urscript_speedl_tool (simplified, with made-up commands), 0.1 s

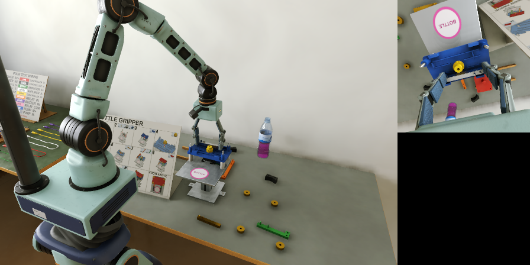R 42 531 933, 5 100 9, -91 1 42, 91. Base. Camera 743, 0 46 89, 100 0 0

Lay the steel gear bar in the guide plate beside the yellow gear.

speedl(in_tool([0.004, 0.000, 0.021, 0.00, 0.00, 0.00]), a=5)
rq_move(106)
set_base([0.000, 0.000, 0.00])
